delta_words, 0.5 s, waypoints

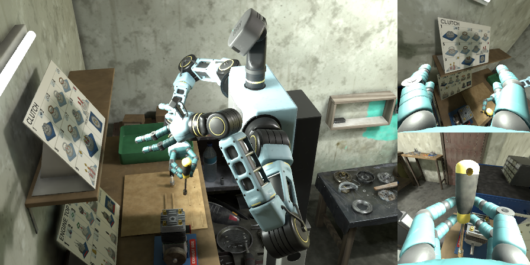R -76 946 1178, 25 36 -90, -96 -7 -29, 24, tips 19 -18 129, 19 22 131, -19 17 130, -19 -18 130. L -137 611 955, -82 33 47, 41 -23 88, 112, tips 19 66 131, 19 -66 131, -19 -66 131, -19 66 131. Base. Camera 1305, -2 55 83, 100 3 0

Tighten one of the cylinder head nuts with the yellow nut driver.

R left 17 up 16 near 76 tipnear 18 ccw 2 tipright 5 close 15t499525487i501459474m501468482r501536479 L right 1 near 1 tipaway 0 B500500500
